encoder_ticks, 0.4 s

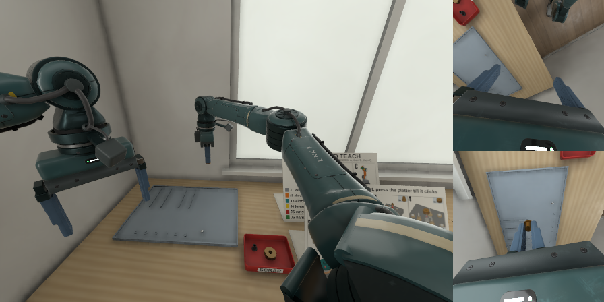R joints 109 41 -110 49 106 -93 -48, 585 -406 277, 1 0 -100, -81 59 0, 12. L joints 110 2 -82 78 -71 102 -100, 412 -64 356, 0 0 -100, 0 100 0, 110. Torso joints 390. Base. Camera 98 -62 573, 68 -62 -40, -67 -74 0
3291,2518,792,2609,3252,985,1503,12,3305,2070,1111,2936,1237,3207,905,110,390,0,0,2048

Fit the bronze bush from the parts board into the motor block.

3292,2520,793,2612,3252,986,1504,8,3306,2069,1111,2937,1237,3207,907,110,390,-50,-50,1989
